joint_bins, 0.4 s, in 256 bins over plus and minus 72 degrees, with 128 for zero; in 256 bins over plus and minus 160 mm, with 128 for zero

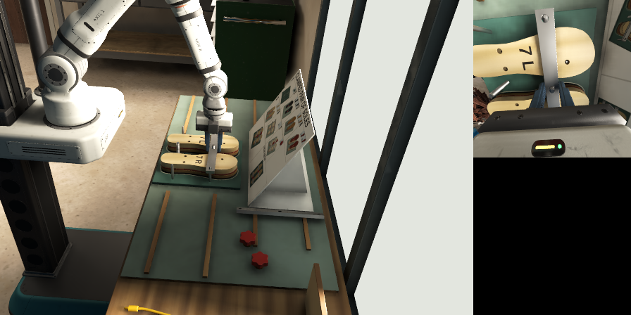R joints -3 36 123 0 21 -87, 494 25 73, 0 0 -100, 100 2 0, 26. Torso joints 536. Base. Camera 578 -1077 811, -1 82 -57, 100 5 6

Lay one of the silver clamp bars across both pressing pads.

128 129 128 128 128 128 95 128 128 128 128
